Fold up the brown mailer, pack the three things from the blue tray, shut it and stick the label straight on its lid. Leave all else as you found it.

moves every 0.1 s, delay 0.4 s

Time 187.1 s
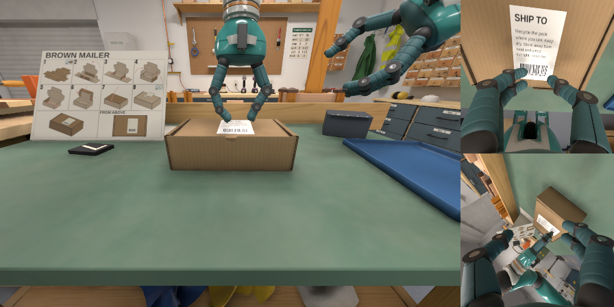C524 R556497336431558543514569429079t500452645i512547647m488548646e607522265 L506516332500600495600500502032t500525646i512476647m488476647e442471299 E500524

L465486511506500491500
L479492506504500494500
hold
hold
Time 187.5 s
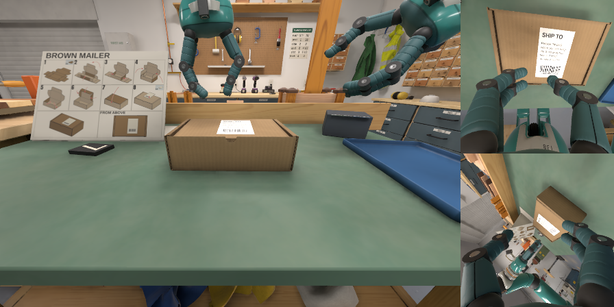C524 R556497336431558543514569429079t500452645i512547647m488548646e607522265 L492506336510599503599490502032t500525646i512476647m488476647e427464297 E500524

hold
hold
hold
hold
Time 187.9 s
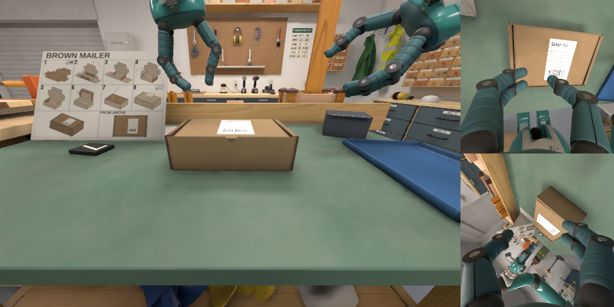C524 R556497336431558543514569429079t500452645i512547647m488548646e607522265 L485503338518598508598482502032t500525646i512476647m488476647e415465293 E500524

R500500499
hold
hold
hold
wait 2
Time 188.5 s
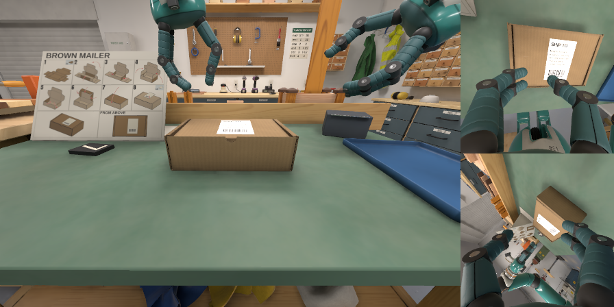C524 R556497336431558543514569429079t500452645i512547647m488548646e607522265 L485503338517598508598482502032t500525646i512476647m488476647e415465293 E500524

hold
hold
hold
hold
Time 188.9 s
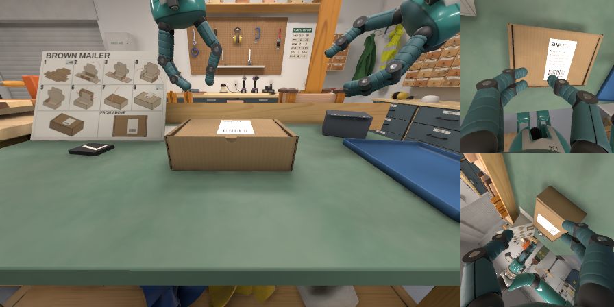C524 R556497336431558543514569429079t500452645i512547647m488548646e607522265 L485503338517598508598483502032t500525646i512476647m488476647e415465293 E500524

hold
hold
hold
hold
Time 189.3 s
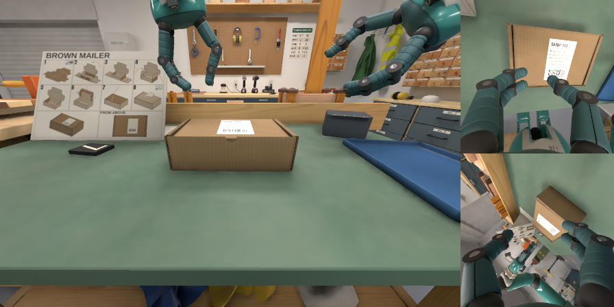C524 R556497336431558543514569429079t500452645i512547647m488548646e607522265 L485503338517598508598482502032t500525646i512476647m488476647e415465293 E500524

done
